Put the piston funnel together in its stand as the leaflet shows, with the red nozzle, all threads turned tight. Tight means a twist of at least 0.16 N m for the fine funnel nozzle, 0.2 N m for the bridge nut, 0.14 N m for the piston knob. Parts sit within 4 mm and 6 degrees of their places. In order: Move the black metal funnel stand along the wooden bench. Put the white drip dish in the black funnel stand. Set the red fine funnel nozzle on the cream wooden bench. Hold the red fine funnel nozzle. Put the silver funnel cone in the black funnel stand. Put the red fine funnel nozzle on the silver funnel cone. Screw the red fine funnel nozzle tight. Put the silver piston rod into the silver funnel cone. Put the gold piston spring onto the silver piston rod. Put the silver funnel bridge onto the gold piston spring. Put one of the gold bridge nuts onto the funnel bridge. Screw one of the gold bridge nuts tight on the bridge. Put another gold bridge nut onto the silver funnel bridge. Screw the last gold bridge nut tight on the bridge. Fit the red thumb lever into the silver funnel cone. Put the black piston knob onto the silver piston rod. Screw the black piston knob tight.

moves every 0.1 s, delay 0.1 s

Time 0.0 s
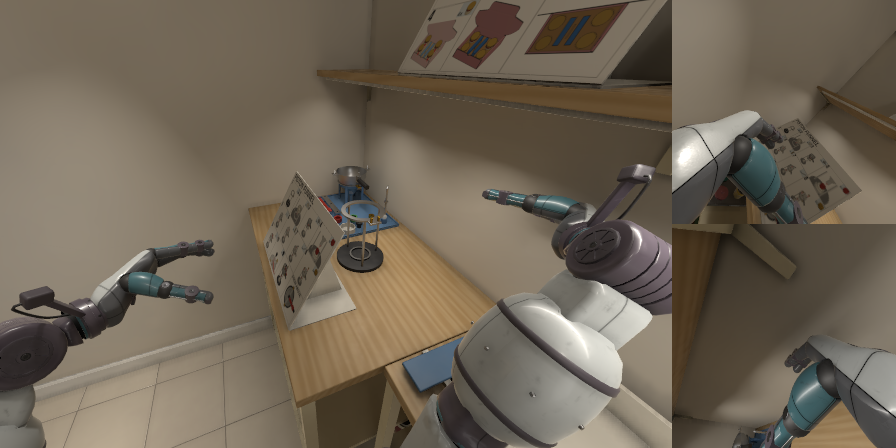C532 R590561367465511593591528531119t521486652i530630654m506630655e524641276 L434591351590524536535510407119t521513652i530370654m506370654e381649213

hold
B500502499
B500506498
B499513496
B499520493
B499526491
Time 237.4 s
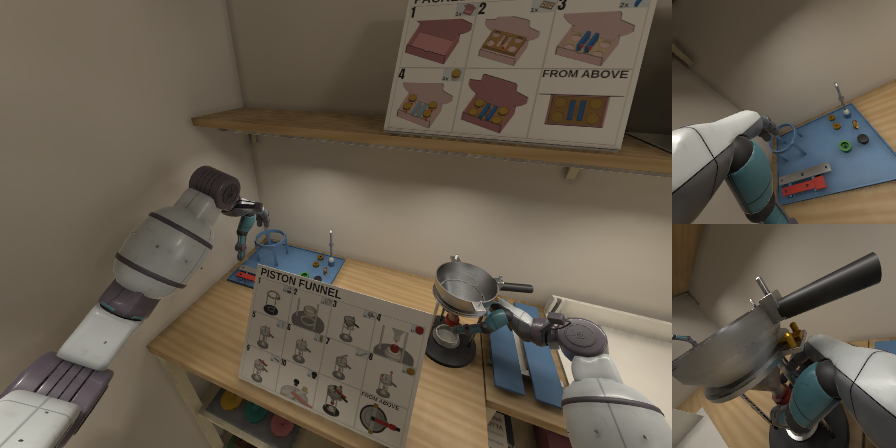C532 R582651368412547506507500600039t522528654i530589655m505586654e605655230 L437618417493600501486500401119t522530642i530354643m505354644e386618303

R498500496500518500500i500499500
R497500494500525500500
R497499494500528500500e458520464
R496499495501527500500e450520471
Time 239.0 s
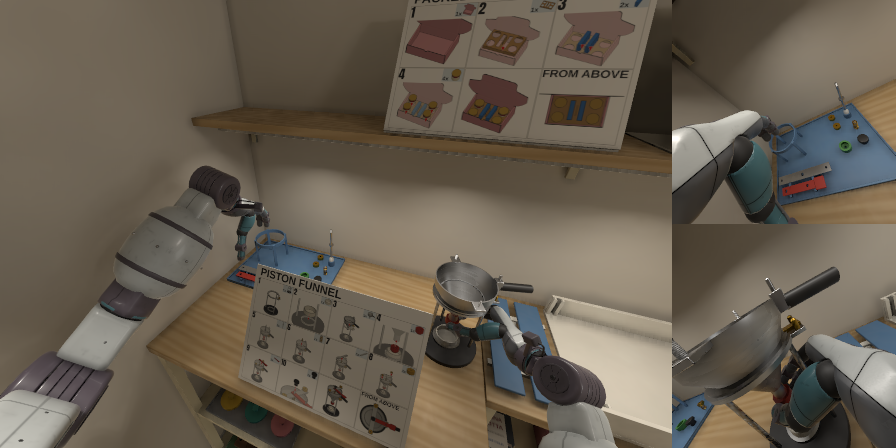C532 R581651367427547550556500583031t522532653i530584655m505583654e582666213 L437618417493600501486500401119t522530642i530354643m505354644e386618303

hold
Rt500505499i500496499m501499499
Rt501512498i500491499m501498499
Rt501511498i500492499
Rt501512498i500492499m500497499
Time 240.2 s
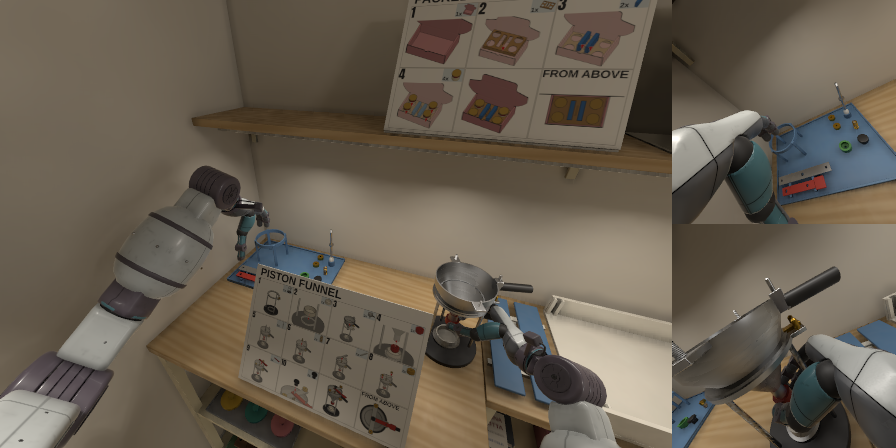C532 R581651367425547547553500585027t521533653i530583655m505579654e583666213 L437618417493600501486500401119t522530642i530354643m505354644e387618303

R503501504500480500500t501518495i500486496
R503500504500479500500t501521495i500485496m501495499
R502500503500478500500t500523493i500484495m501495498
R501500503500479500500m500495499
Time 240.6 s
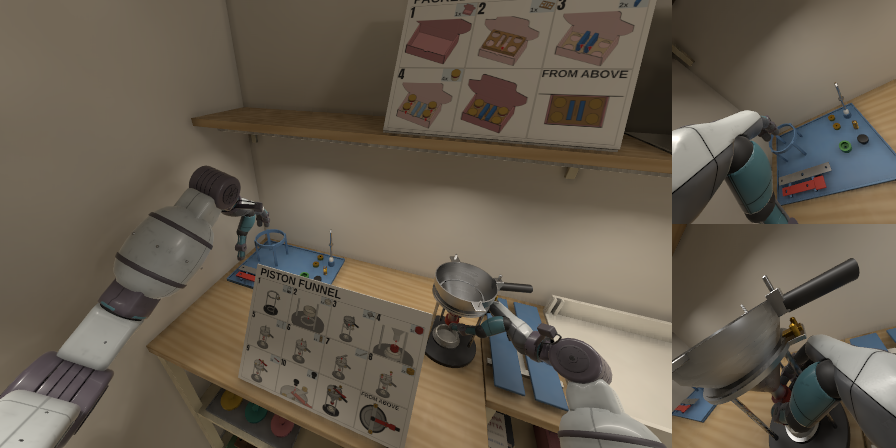C532 R582652367416547526529500596026t523533653i530582654m506578653e599660219 L437618417493600501486500401119t522530642i530354643m505354644e386618303

R501499503500481500500
R500499502500487500500m500496499
hold
hold
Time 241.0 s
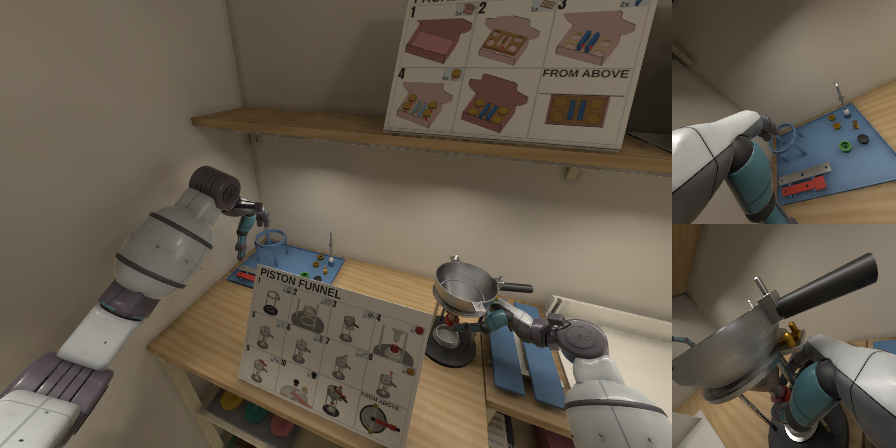C532 R582652368412547507508500600025t523534653i530582654m505577653e608654229 L437618417493600501486500401119t522530642i530354643m505354644e386618303

R499499499500499500500t499521494i500485496
Rt500510498i500493499m500498500
Rt500499500i500499500m500499500
Ri499500500m500501500
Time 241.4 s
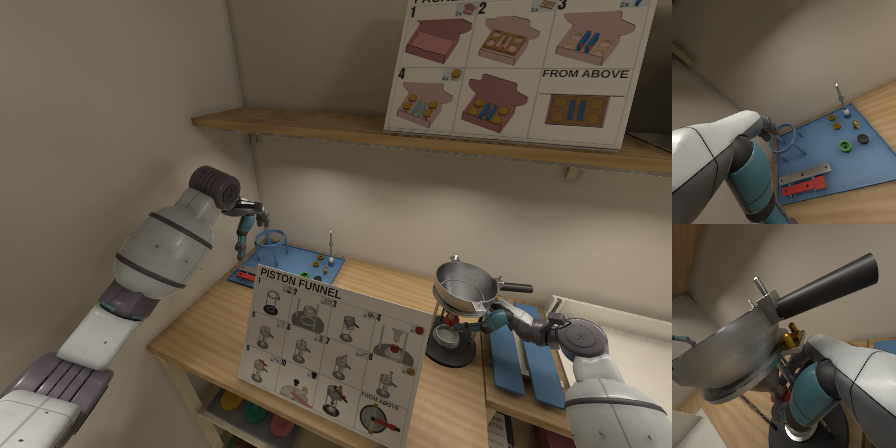C532 R582651368412547506507500600027t523533653i530583655m505577654e608654229 L437618417493600501486500401119t522530642i530354643m505354644e386618303

Rt500499500i500501500
Rm500501500
Rt500499500i500501500m500502500
Rt500496500i500503500m500505500
Ri500504499
Rt500498500i500503499m500504500
Ri500500499
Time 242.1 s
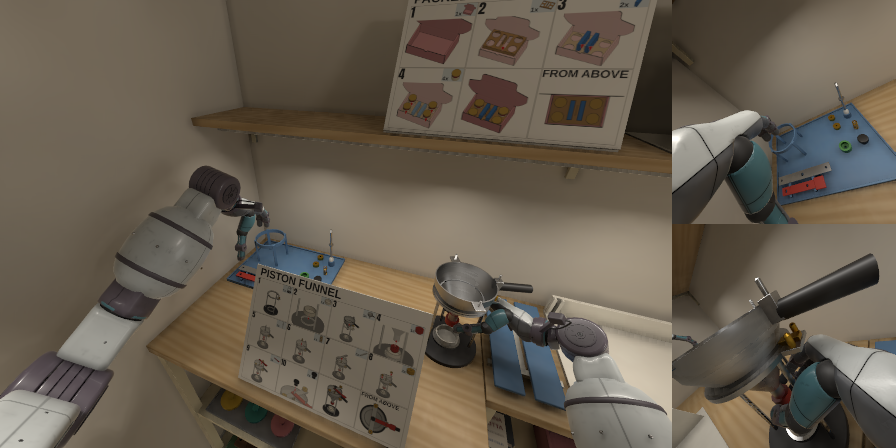C532 R582651367412547506507500600035t523529653i530587654m505583653e608654230 L437618417493600501486500401119t522530642i530354643m505354644e386618303

R500501499500507500500i500498500m500499500e492506490
R499500497500517500500m500502501
R498500494500524500500t499500500i500500501m501503501
R497498494500527500500e465519464
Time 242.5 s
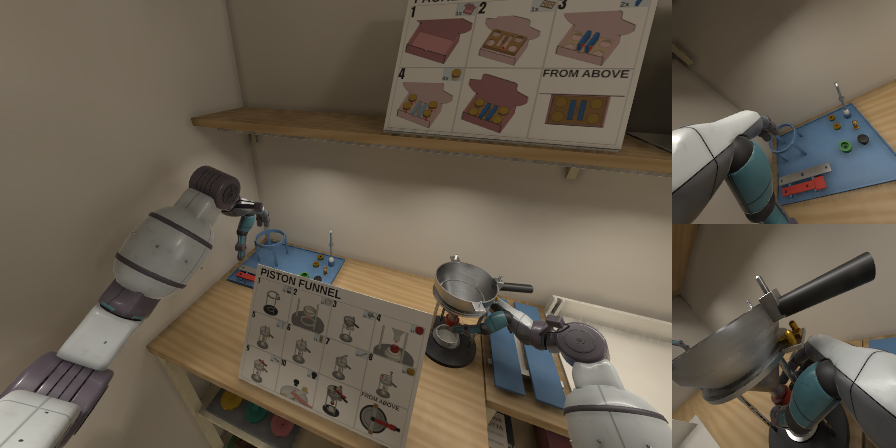C532 R582652367413547515517500599036t523529653i530586654m505584654e605656225 L437618417493600501486500401119t522530642i530354643m505354644e386618303

R498499495500521500500
R498500498500511500500m500501500
hold
hold
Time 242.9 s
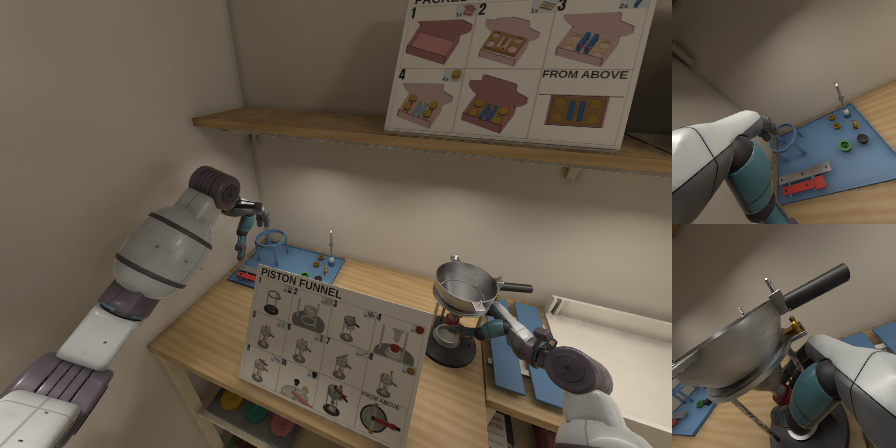C532 R582651367420547538543500590038t522529653i530587655m506587654e595662215 L437618417493600501486500401119t522530642i530354643m505354644e387618304

hold
hold
hold
R501500499
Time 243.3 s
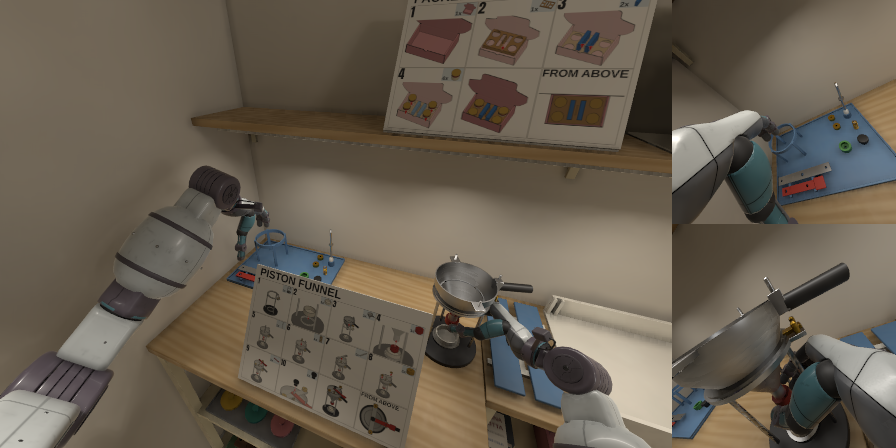C532 R581651367420547538544500590038t522528653i530587655m506587654e594662215 L437618417493600501486500401119t522530642i530354643m505354644e386618303

hold
hold
hold
Rt500502500i500498500m500498500
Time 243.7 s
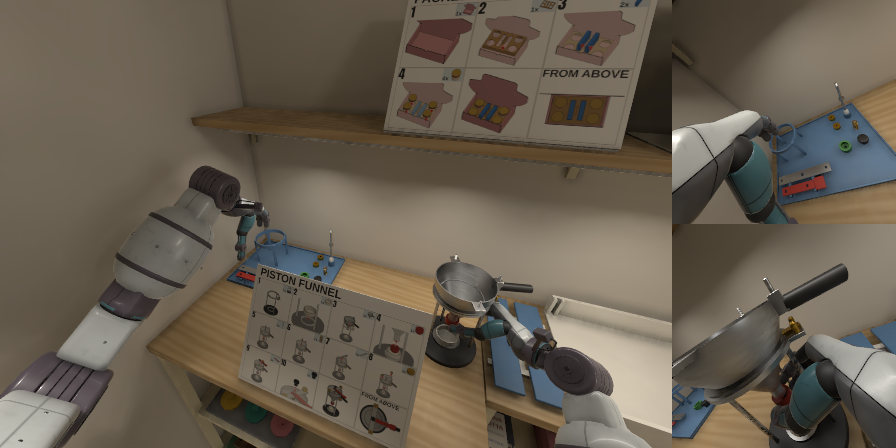C532 R582651366420547538544500590038t522528653i530587655m506587654e594662214 L437618417493600501486500401119t522530642i530354643m505354644e386618303

Rt500505500i500495500m500495500
Ri500495500
Rt499504500i500498500m500495500
Rt499499500i500501500m500495500
Rm500495500
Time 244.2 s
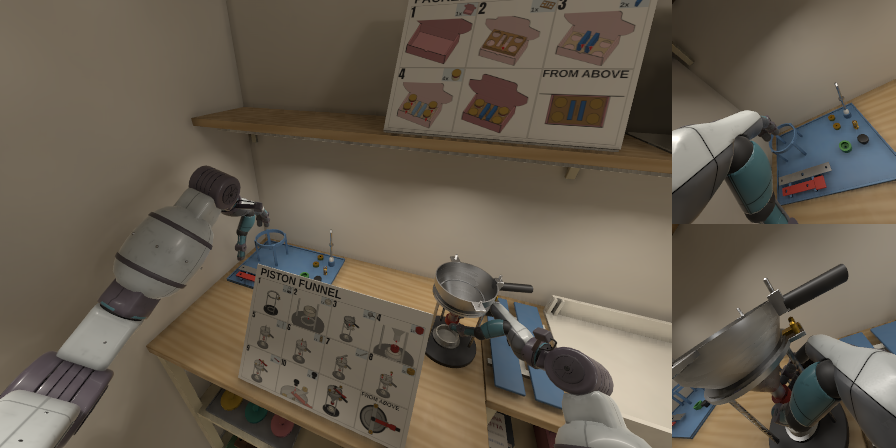C532 R582651367420547538544500590030t522532653i530584655m506582654e594662214 L437618417493600501486500401119t522530642i530354643m505354644e386618303

Rt500501500i500498500m500500499
Rt501510498i500492498m500498498
Rt501515497i500489498m500497499
Rt501512497i500492498m500496499
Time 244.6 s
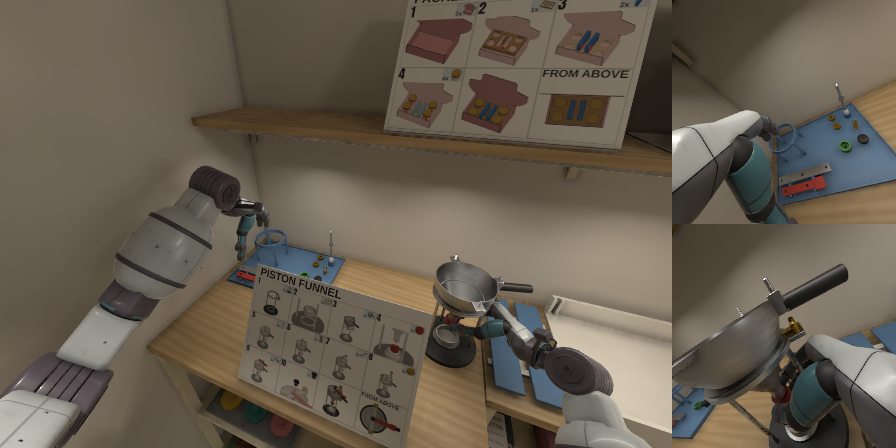C532 R582651367420547538544500590028t522533653i530583655m506580654e594662214 L437618417493600501486500401119t522530642i530354643m505354644e386618303

Rt501513497i499490498m500496499
Rt501515496i499489497m500495498
hold
Rt501516496i500488497
R500500500500499500500
R500500501500495500500
R500501502500491500500
R501501503500487500500t501517496i499487497m501495499
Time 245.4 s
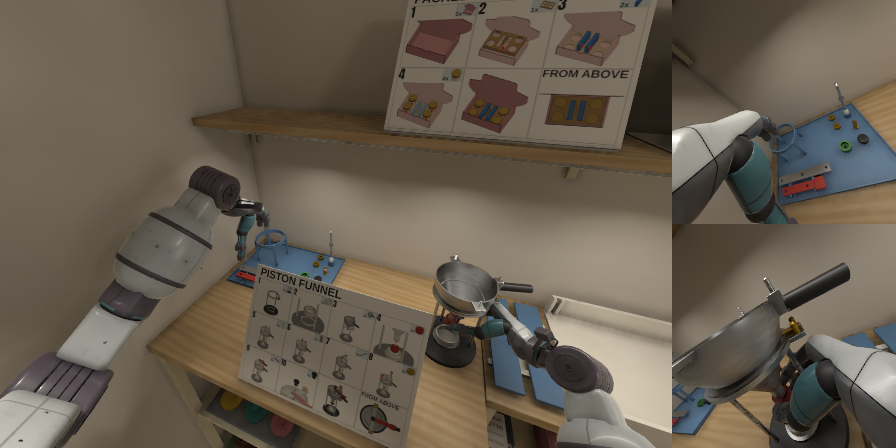C532 R582651367419547535540500592026t521534653i530583655m505579654e596661215 L437618417493600501486500401119t522530642i530354643m505354644e386618303

R500501503500485500500t501520495i499486496m501495499
R500501503500483500500t501523494i500484496m501495499
R500500503500484500500t501523493i500484495m500495498
R499500502500485500500i500483495
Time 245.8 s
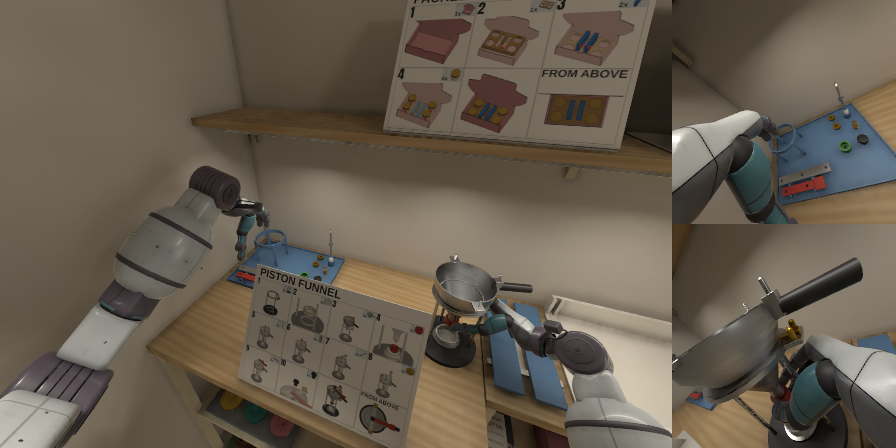C532 R582652367413547518520500598025t522535653i530583655m506577654e604657222 L437618417493600501486500401119t522530642i530354643m505354644e386618303

R498500501500488500500
R498499500500492500500
hold
hold
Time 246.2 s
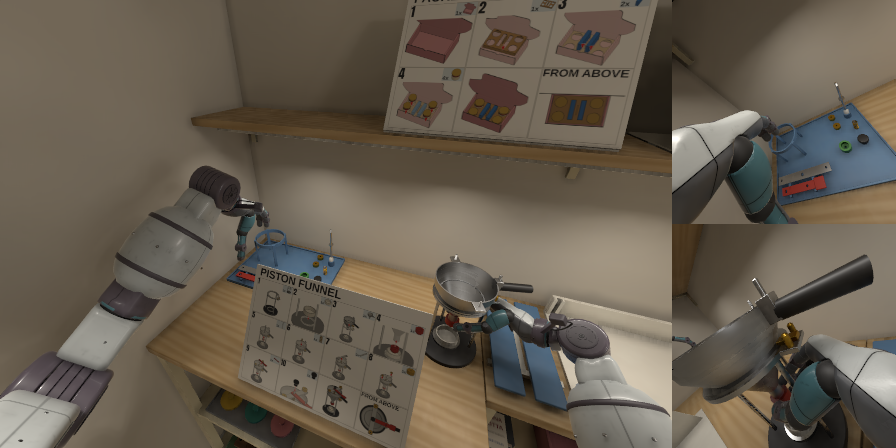C532 R582651367412547506507500600024t523535653i530583654m505576653e609653228 L437618417493600501486500401119t522530642i530354643m505354644e386618303

Rt500521494i500484496m501498500
Rt500510498i500492499m500499500
Rt500499500i500499500m500500499
Ri500501500m500500499
Rt500499500m500501500
Ri500500499
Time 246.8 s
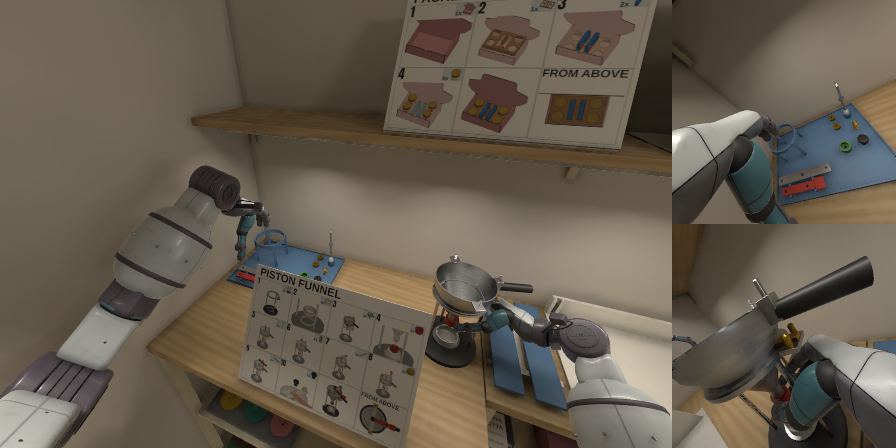C532 R582651367412547506507500600027t523533653i530585655m505577653e609653229 L437618417493600501486500401119t522530642i530354643m505354644e386618303

Rt500499500i500501500m500502501
Rt500494500i500504500m500507501
Rt499493500i500507500m500513501
Rt499495500m501513501
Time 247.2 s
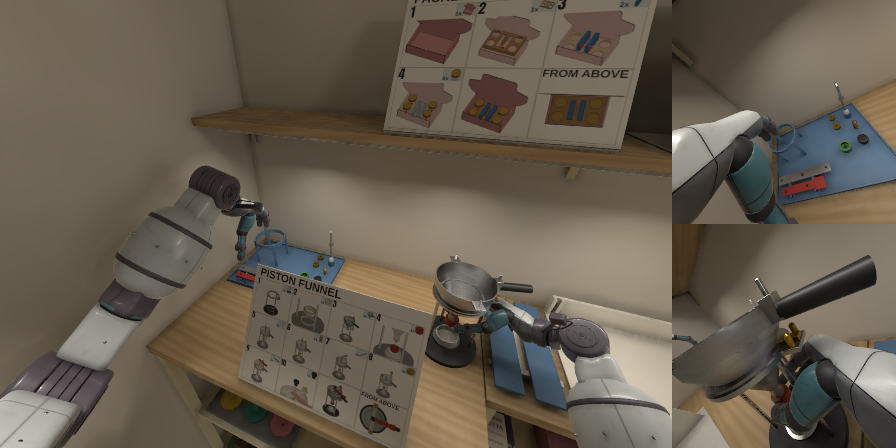C532 R582651367412547506506500600034t523530654i530588655m505582653e609653229 L437618417493600501486500401119t522530642i530354643m505354644e386618303

Ri500502500m501509501
Ri500499500m500501501
Ri500497500m500498500
R500501500500505500500
R499501498500511500500
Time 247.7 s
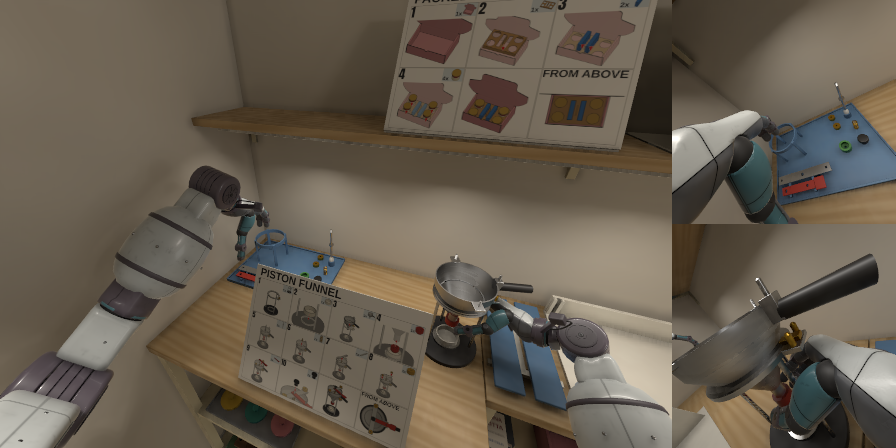C532 R582651367412547506506500600044t522526653i530591655m506591655e609653229 L437618417493600501486500401119t522530642i530354643m505354644e386618303

R498501496500515500500
R498499496500517500500
R499499498500513500500
R499500499500507500500
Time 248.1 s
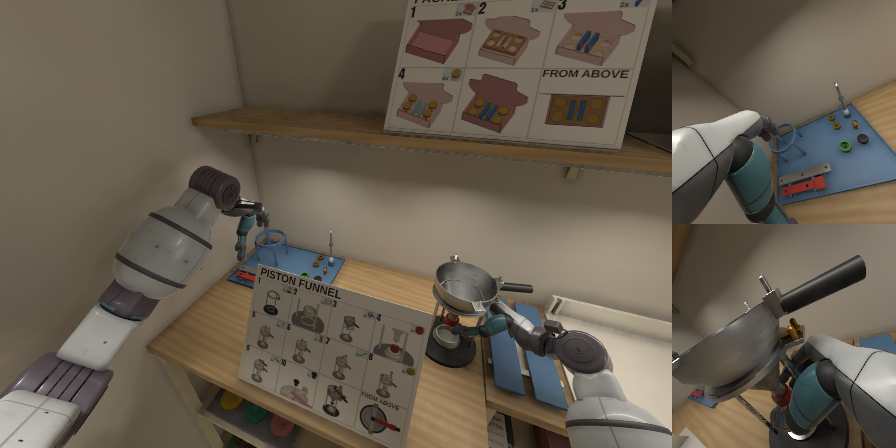C532 R582652367414547522525500597043t522526654i530589655m506590654e605657221 L437618417493600501486500401119t522530642i530354643m505354644e386618303

hold
hold
hold
hold
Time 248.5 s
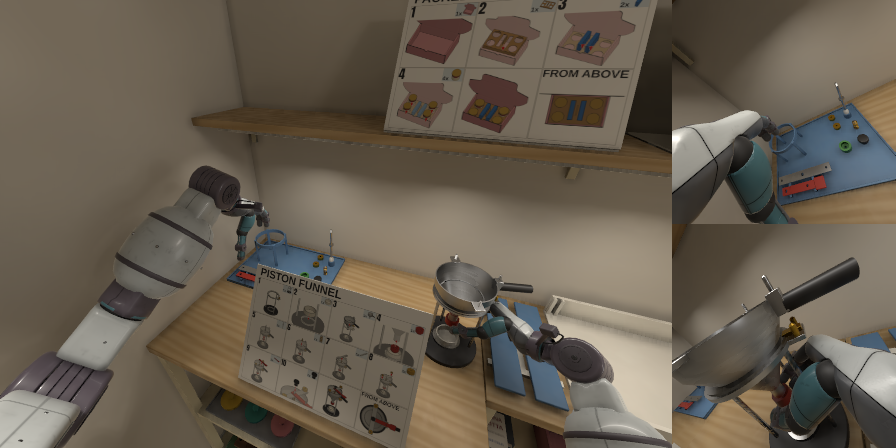C532 R582652367416547527531500595043t522526654i530589655m506590654e603658218 L437618417493600501486500401119t522530642i530354643m505354644e386618303

R504500499
R508500498
R514500496
R519500494
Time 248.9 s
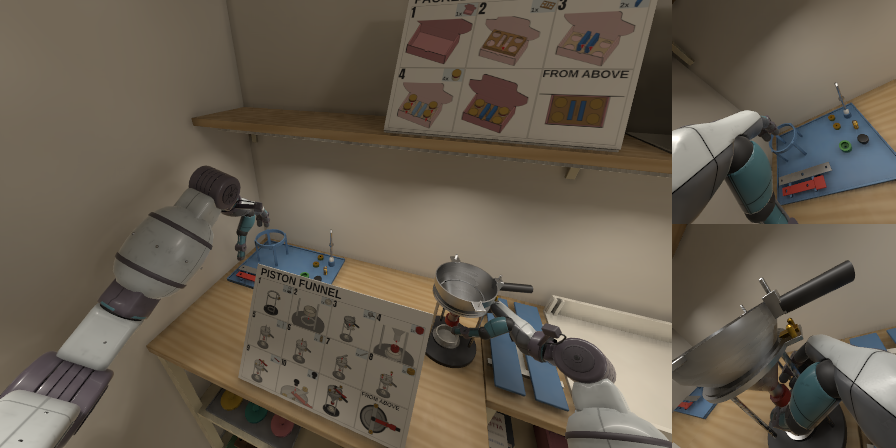C532 R583652366416547527531500595043t522526654i530589655m506590654e604658218 L437618417493600501486500401119t522530642i530354643m505354644e386618303

R526500492
R531500490
R535500489e511494493
R534500489
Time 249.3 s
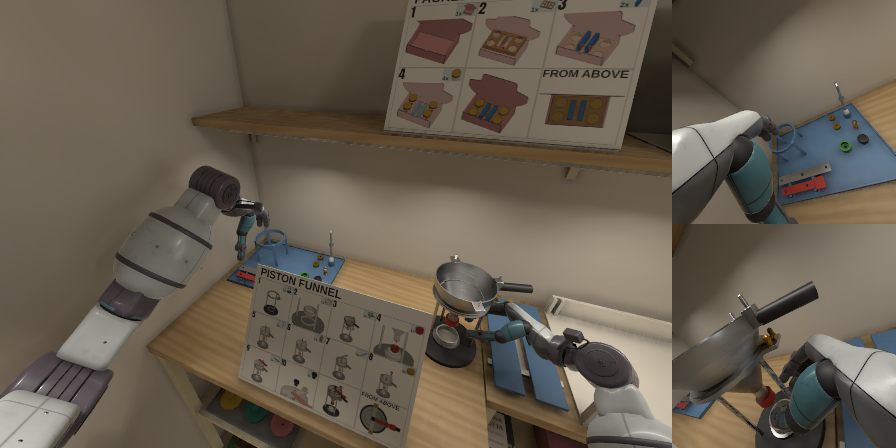C532 R593652363416547527531500595043t522526654i530589655m506590654e608655215 L437618417493600501486500401119t522530642i530354643m505354644e386618303

R528500491
R519500494
R509500498
hold
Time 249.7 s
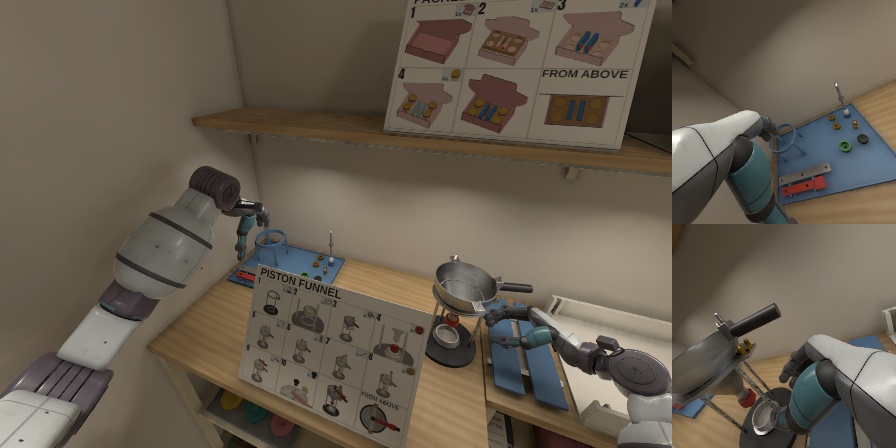C532 R604652360416547527531500595043t522526654i530589655m506590654e611653213 L437618417493600501486500401119t522530642i530354643m505354644e386618303

hold
hold
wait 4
Rt500499500i500502501m500499500
Rt499491501i498512502m500489496
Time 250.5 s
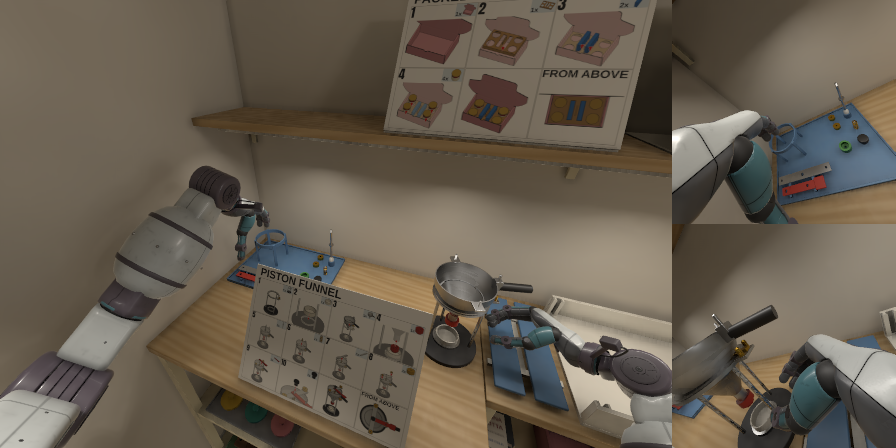C532 R605652359416547527531500595043t522526654i530589655m506590654e612653213 L437618417493600501486500401119t522530642i530354643m505354644e386618303

Rt499476502i495523502m501474475
Rt500468500i493534498m502467452
Rt501469497i494525497m502480451
Ri497516496
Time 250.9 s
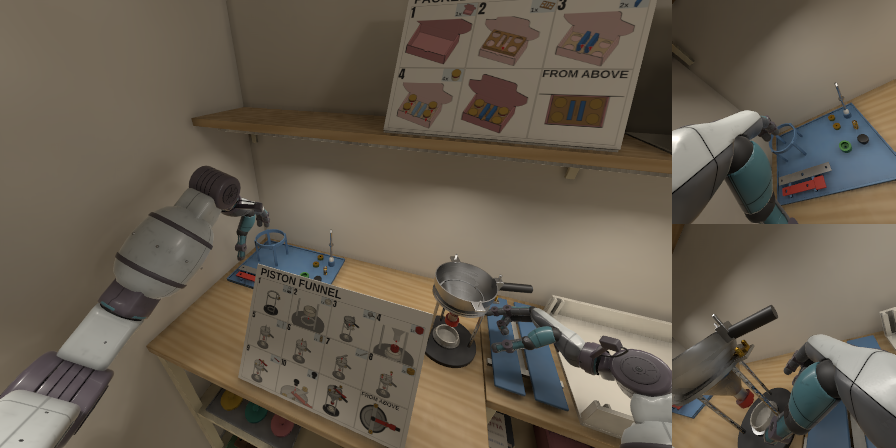C532 R605652359416547527531500595069t521499655i524620656m507558617e612653213 L437618417493600501486500401119t522530642i530354643m505354644e386618303

Rm501498489
Rt500497499m500498493
hold
R500499498t499503501i499496501
